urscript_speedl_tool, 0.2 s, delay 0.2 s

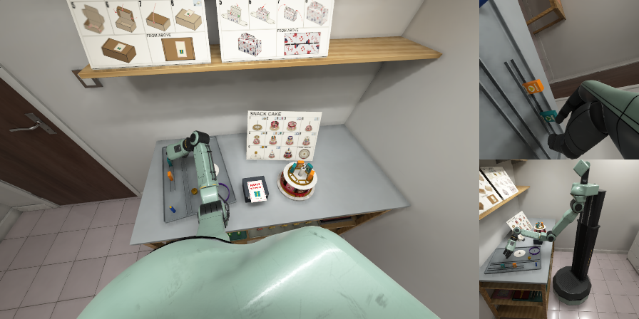R -347 711 575, -24 84 48, -94 -8 -33, 12, tips 19 34 148, 21 78 150, 8 53 89, -13 49 80. Base. Head -43 52. Camera 1611, 0 79 62, 100 0 0

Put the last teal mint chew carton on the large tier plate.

speedl(in_tool([-0.045, 0.125, 0.069, 0.00, 0.00, 0.00]), a=5)
rq_move(228)
set_thumb([0.000, 0.000, 0.000])
set_index([0.000, 0.000, 0.000])
set_middle([0.000, 0.000, 0.000])
set_ring([0.000, 0.000, 0.000])
set_base([0.000, 0.000, 0.00])
set_head([0.00, 0.00])
